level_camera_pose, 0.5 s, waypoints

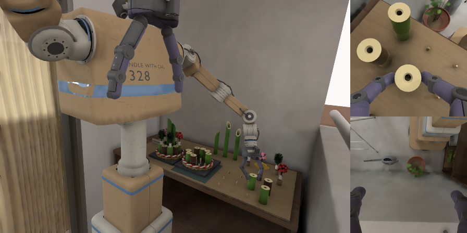R -34 25 310, 0 100 0, 59 0 81, 126, tips 0 -74 146, 0 74 147. L 409 486 846, 1 88 -47, -100 0 -2, 34, tips 0 25 146, 0 -25 147. Base. Camera 560, 1 23 97, 100 -5 0
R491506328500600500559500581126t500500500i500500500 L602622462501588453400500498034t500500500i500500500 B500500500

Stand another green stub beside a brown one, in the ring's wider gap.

L602617462501588453400500498017t500491497i500514496
